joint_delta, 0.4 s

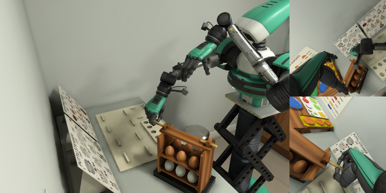R joints 73 14 -64 77 47 -73 22, 597 35 257, 5 -7 -100, 85 52 0, 1, tips 18 34 106, 19 56 108, 6 45 64, -10 42 57, -22 41 52. L joints 97 37 -51 107 69 -113 56, 457 125 512, 0 0 -100, -100 0 0, 96, tips 15 12 123, 21 -106 124, 4 -106 125, -13 -107 122, -28 -104 102. Torso joints 329. Base. Camera 911 834 829, -28 -85 -44, -94 34 -4

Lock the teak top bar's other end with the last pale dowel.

R499494498502495497509499t500503499i501496498m500500500r500499501l501500500 B500500500
